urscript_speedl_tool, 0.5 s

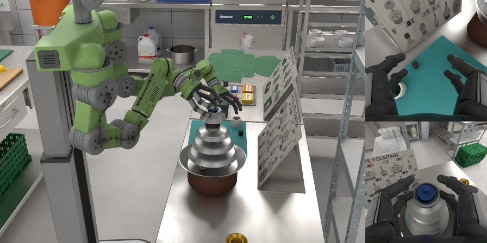R 100 795 1549, 77 48 -42, -48 0 -88, 43, tips 18 -29 146, 18 29 147, -18 33 147, -18 -33 147. L 203 1020 1917, 45 67 -59, -79 0 -61, 81, tips 19 48 147, 18 -48 147, -18 -48 146, -18 48 146. Base. Camera 1149, -1 48 87, 100 3 0

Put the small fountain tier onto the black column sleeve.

speedl(in_tool([-0.020, -0.001, 0.011, 0.00, 0.00, 0.00]), a=5) # right
rq_move(169) # right
set_thumb([0.000, 0.000, 0.000]) # right
set_index([0.000, 0.000, 0.000]) # right
set_middle([0.000, 0.000, 0.000]) # right
set_ring([0.000, 0.000, 0.000]) # right
speedl(in_tool([0.000, 0.000, 0.000, 0.00, 0.00, 0.00]), a=5) # left
rq_move(92) # left
set_thumb([0.000, 0.000, 0.000]) # left
set_index([0.000, 0.000, 0.000]) # left
set_middle([0.000, 0.000, 0.000]) # left
set_ring([0.000, 0.000, 0.000]) # left
set_base([0.000, 0.000, 0.000])
